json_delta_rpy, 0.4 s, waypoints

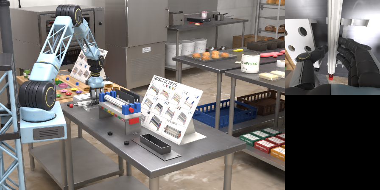R 434 644 40, -3 13 -99, 22 -97 -14, 25, tips 0 -25 176, 30 24 178, 0 24 179, -30 24 178. Base. Camera 19 -1886 841, 27 92 -29, 96 -28 0

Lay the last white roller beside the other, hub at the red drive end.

{"arm": {"position": {"x": 6.0, "y": -23.4, "z": 83.7}, "grip": 0.07, "thumb": {"thumb_x": 0.0, "thumb_y": 25.7, "thumb_z": -11.2}, "index": {"index_x": 0.0, "index_y": -14.8, "index_z": -4.9}, "middle": {"middle_x": 0.0, "middle_y": -16.8, "middle_z": -5.2}, "ring": {"ring_x": 0.0, "ring_y": -14.9, "ring_z": -4.9}}}
